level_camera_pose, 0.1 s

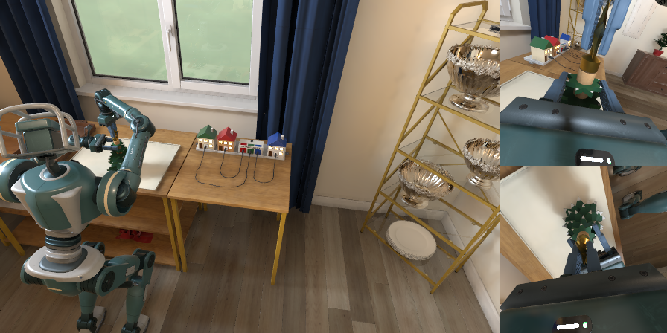R -666 886 1332, 1 100 -1, -27 -1 -96, 12. L -666 954 1332, 100 8 2, 3 -1 -100, 58. Base. Camera 1147, 3 63 78, 100 -4 0
R333722583501600499473499404012 L334739583600508502503499400058 B500500500

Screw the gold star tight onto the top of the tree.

R333722583501600500428500431000 L334739583600508503503499400046
